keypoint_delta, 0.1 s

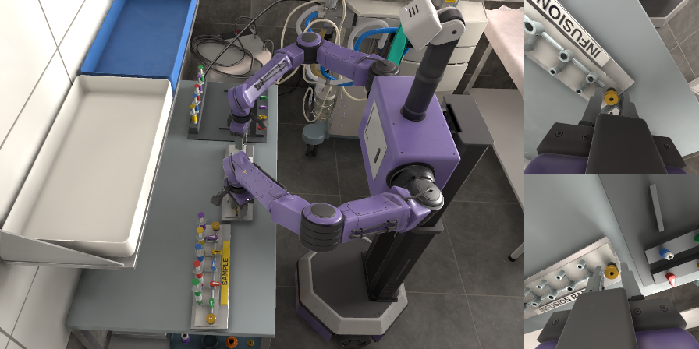R -33 1114 1052, 0 100 0, 28 0 96, 33. L -31 1114 760, 0 100 0, 57 0 -82, 33. Camera 1159, 3 78 63, 100 -4 0

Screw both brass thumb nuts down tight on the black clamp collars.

R499501500532499500470499499 L500499500519501525481501476
